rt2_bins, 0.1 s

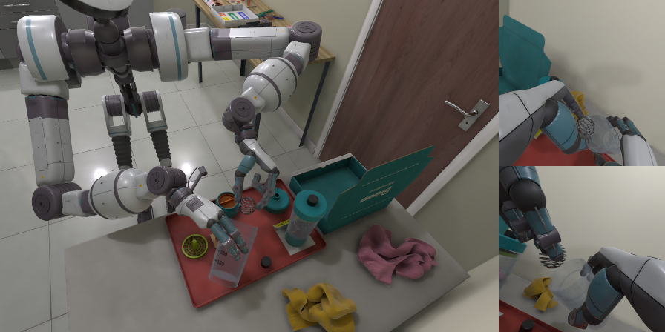R 813 220 157, 63 43 -65, 67 12 73, 80, tips 22 6 153, 30 107 155, 6 106 155. L 730 292 216, 64 -51 -58, -62 -78 0, 24, tips 21 -26 153, 22 -86 155, 9 -56 79. Base. Camera 1112 94 824, -61 29 -74, 33 94 9

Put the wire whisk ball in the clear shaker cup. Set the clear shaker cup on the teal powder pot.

0 128 128 128 128 128 128 115 128 128 128 128 128 128 128 128 128 130 127 125 128 128 128 235 128 128 128 128 128 128 128 128 128 128 128 128
